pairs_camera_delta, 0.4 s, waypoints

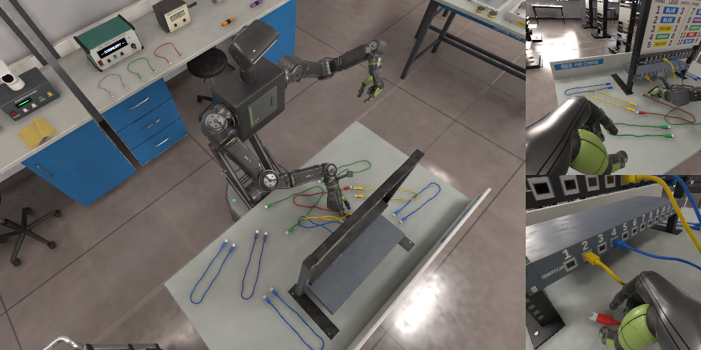R 393 170 1365, 65 55 53, -33 83 -46, 15, tips 15 26 124, 15 68 126, 6 43 75, -10 40 66, -22 39 60. L 466 -361 1367, -49 71 51, -56 -70 44, 14, tips 15 -27 124, 15 -67 126, 6 -43 74, -10 -41 66, -22 -40 59. Base. Camera 1322, -6 -49 -87

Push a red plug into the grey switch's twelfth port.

R: position x=+9 y=+16 z=+13 rotation rx=+0.0 ry=-0.8 rz=-0.8 grip=+1 thumb thumb_x=+0 thumb_y=+0 thumb_z=+0 index index_x=+0 index_y=-1 index_z=-1 middle middle_x=+0 middle_y=+0 middle_z=-1 ring ring_x=+0 ring_y=+1 ring_z=-1 little little_x=+0 little_y=+0 little_z=+0 | L: position x=+0 y=+0 z=+0 grip=+1 thumb thumb_x=+0 thumb_y=+0 thumb_z=+0 index index_x=+0 index_y=+0 index_z=+0 middle middle_x=+0 middle_y=+0 middle_z=-1 ring ring_x=+0 ring_y=+0 ring_z=+0 little little_x=+0 little_y=+0 little_z=+0 | base forward=+0 left=+0 turn_left=+0.0
